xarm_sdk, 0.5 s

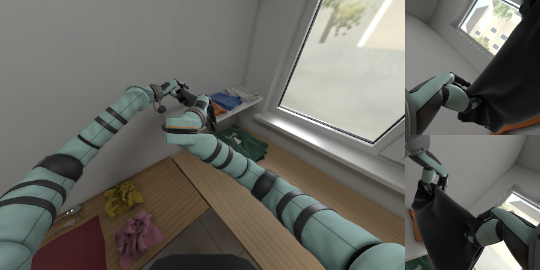R 519 -11 1347, 68 -28 -68, 63 -26 73, 7, tips 17 39 102, 17 72 108, 2 45 107. L 659 90 1346, 56 -48 -68, -52 44 -73, 11, tips 16 -37 102, 18 -73 108, 2 -48 107. Base. Head 0 40. Camera 87 3 1597, 76 0 -65, 0 -100 0
right.set_servo_cartesian([519.4, -11.5, 1347.5, 133.1, 0.0, 67.8])
right.set_gripper_position(78)
right.move_thumb(17.2, 38.9, 101.8)
right.move_index(16.8, 72.3, 108.1)
right.move_middle(2.5, 45.5, 107.1)
left.set_servo_cartesian([658.6, 89.7, 1346.3, -132.8, -0.1, -130.5])
left.set_gripper_position(117)
left.move_thumb(15.9, -36.7, 102.4)
left.move_index(17.6, -73.1, 107.7)
left.move_middle(2.3, -47.6, 107.2)
base.move(0.0, 0.0, 0.0)
head.move(0.0, 40.1)

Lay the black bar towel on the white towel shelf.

right.set_servo_cartesian([514.3, -13.4, 1349.5, 133.1, -0.2, 67.8])
right.set_gripper_position(5)
right.move_thumb(14.9, 49.0, 97.0)
right.move_middle(3.8, 35.1, 102.0)
left.set_servo_cartesian([653.7, 87.8, 1349.0, -132.8, 0.1, -130.5])
left.set_gripper_position(0)
left.move_thumb(14.5, -49.2, 96.7)
left.move_index(17.7, -73.8, 107.9)
left.move_middle(3.9, -36.4, 101.9)
base.move(18.9, 4.6, 2.2)
